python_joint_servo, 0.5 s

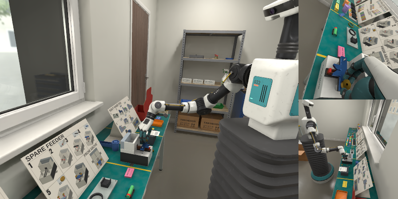R joints 6 42 86 69 -68 -50, 436 -418 875, 1 -2 -100, 73 68 -1, 16, tips 16 32 124, 23 63 125, 5 63 124, -10 43 56, -22 42 51. Torso joints 450. Base. Camera 619 530 1424, -19 -94 -27, -98 19 4
arm.servo_j([0.113, 0.741, 1.506, 1.198, -1.186, -0.877])
arm.gripper.move(0.016)
arm.move_thumb(0.016, 0.032, 0.124)
arm.move_index(0.023, 0.063, 0.125)
arm.move_middle(0.005, 0.063, 0.124)
arm.move_ring(-0.010, 0.043, 0.056)
arm.move_little(-0.022, 0.042, 0.051)
torso.move(0.450)
base.move(0.000, 0.000, 0.000)

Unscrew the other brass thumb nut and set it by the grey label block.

arm.servo_j([0.605, 0.561, 0.909, 1.051, -1.824, -1.901])
arm.gripper.move(0.001)
arm.move_thumb(0.015, 0.055, 0.115)
arm.move_index(0.022, 0.052, 0.121)
arm.move_middle(0.006, 0.054, 0.121)
arm.move_ring(-0.010, 0.044, 0.056)
arm.move_little(-0.021, 0.041, 0.052)
